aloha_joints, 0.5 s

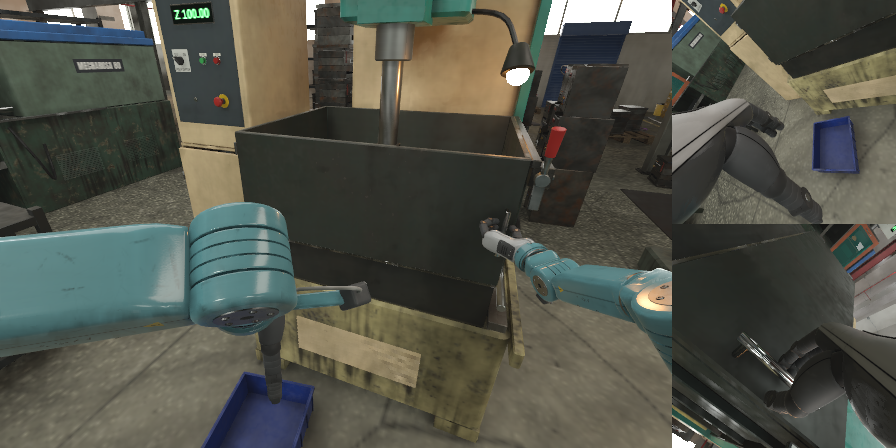R joints 89 56 -120 37 -81 -33 106, 697 -688 931, 63 -77 5, 77 63 0, 23, tips 15 27 124, 21 64 126, 4 65 125. L joints 113 5 -89 102 -116 94 -84, 487 -59 985, 0 0 -100, -100 0 0, 96, tips 15 12 123, 21 -106 124, 4 -106 125. Torso joints 220. Head -22 27. Camera 190 -34 1304, 83 -33 -45, -37 -93 0
[1.966, 0.079, -1.550, 1.780, -2.022, 1.648, -1.462, 1.00, 0.015, 0.012, 0.123, 0.021, -0.106, 0.124, 0.004, -0.106, 0.125, 1.547, 0.971, -2.088, 0.641, -1.407, -0.582, 1.857, 0.24, 0.015, 0.027, 0.124, 0.021, 0.064, 0.126, 0.004, 0.065, 0.125, 0.220, -0.384, 0.470]

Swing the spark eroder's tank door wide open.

[1.967, 0.079, -1.550, 1.780, -2.022, 1.648, -1.462, 1.00, 0.015, 0.012, 0.123, 0.021, -0.106, 0.124, 0.004, -0.106, 0.125, 1.547, 0.972, -2.087, 0.642, -1.406, -0.582, 1.857, 0.06, 0.015, 0.034, 0.124, 0.021, 0.053, 0.126, 0.004, 0.056, 0.125, 0.220, -0.384, 0.470]
